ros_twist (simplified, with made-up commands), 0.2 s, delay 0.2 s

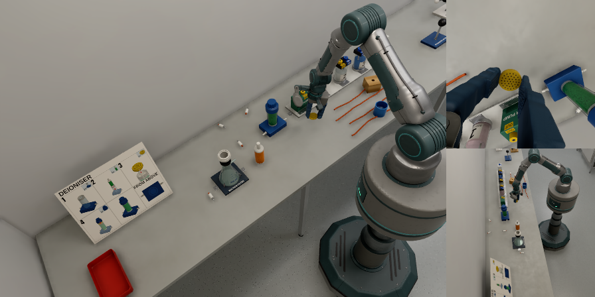R 392 -389 116, 13 0 -99, 99 7 13, 38. Base. Camera 389 756 1358, 25 -57 -79, -97 -21 -15

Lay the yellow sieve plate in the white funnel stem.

twist: {linear: {x: 0.171, y: 0.147, z: 0.074}, angular: {x: -0.01, y: -0.04, z: -0.08}}
gripper: {position: 0.035}
cmd_vel: {linear: {x: 0.000, y: 0.000}, angular: {z: 0.00}}
